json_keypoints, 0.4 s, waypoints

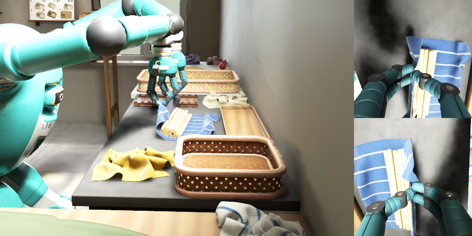R 513 -35 87, 1 -1 -100, -99 15 -1, 0, tips 0 -5 142, 12 7 144, -12 6 144. L 537 92 89, 0 0 -100, 99 -15 0, 0, tips 0 6 143, 12 -7 145, -12 -9 146. Base. Camera 609 -1269 391, -4 96 -27, 100 4 0
{"right": {"points": [512.3, -34.6, 207.4, 523.2, -36.7, 87.5, 503.4, -33.8, 87.4], "thumb": [0.0, -5.3, 142.2], "index": [11.5, 6.6, 144.2], "middle": [-11.5, 6.2, 144.3]}, "left": {"points": [536.2, 92.2, 209.0, 546.5, 90.2, 89.1, 526.7, 93.2, 89.0], "thumb": [0.0, 6.2, 143.2], "index": [11.5, -7.4, 145.4], "middle": [-11.5, -8.8, 145.7]}, "base": [0.0, 0.0, 0.000]}

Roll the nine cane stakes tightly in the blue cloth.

{"right": {"points": [515.6, -35.6, 213.0, 527.0, -37.8, 93.1, 507.2, -34.9, 92.9], "thumb": [0.0, 4.5, 137.2], "index": [11.5, -1.0, 141.0], "middle": [-11.5, -1.4, 141.1]}, "left": {"points": [539.6, 92.0, 214.1, 550.1, 90.1, 94.2, 530.3, 93.1, 94.1], "thumb": [0.0, -5.9, 137.1], "index": [11.5, 2.0, 140.8], "middle": [-11.5, 1.5, 141.1]}, "base": [0.0, 0.1, 0.000]}
